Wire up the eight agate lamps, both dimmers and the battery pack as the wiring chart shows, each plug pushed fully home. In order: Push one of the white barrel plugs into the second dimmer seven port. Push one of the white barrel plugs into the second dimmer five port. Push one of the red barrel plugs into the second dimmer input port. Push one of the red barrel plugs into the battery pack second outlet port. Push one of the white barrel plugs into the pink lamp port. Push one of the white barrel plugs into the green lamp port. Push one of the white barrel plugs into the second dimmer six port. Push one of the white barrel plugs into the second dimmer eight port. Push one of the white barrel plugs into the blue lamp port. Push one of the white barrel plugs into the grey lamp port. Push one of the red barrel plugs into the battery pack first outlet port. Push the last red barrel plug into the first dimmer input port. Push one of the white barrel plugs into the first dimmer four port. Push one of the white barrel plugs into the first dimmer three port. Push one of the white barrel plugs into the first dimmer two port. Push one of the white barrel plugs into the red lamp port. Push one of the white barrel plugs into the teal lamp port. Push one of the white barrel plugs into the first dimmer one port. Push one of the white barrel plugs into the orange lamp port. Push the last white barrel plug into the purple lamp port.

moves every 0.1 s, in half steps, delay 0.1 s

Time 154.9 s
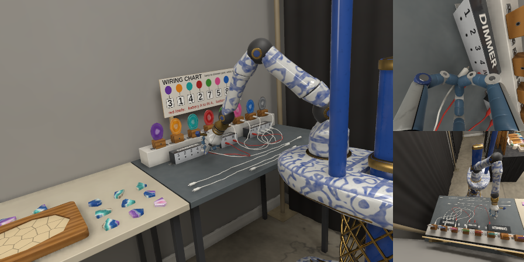C515 R499617579457578546538470587000t500492633i505504630m492506634e563501519

R487538528504532500500t500517486i483489483m522485477
R493526517504520500500
R500514509t500518485i482489482m523485476
R499508503502504499500m522485476
Rt500515489i486491487m519487482
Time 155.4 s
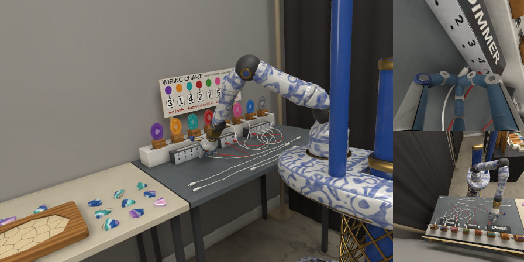C515 R497624586467576556556468577000t500492633i505504630m492507634e549514508

Rt500514489m518487482
hold
hold
R496500506
R493498512
R490498516
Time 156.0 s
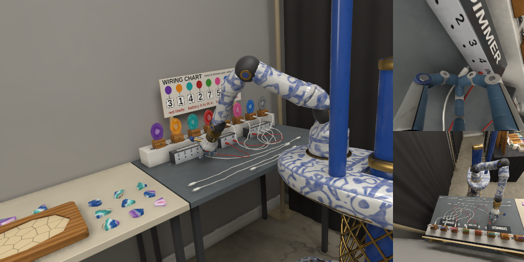C515 R496624586467576556556468576000t500492633i505504630m492507634e548516507

R489500514
R491500513
R493500512
R494500512
R493500512t500516487i485490486m519486480
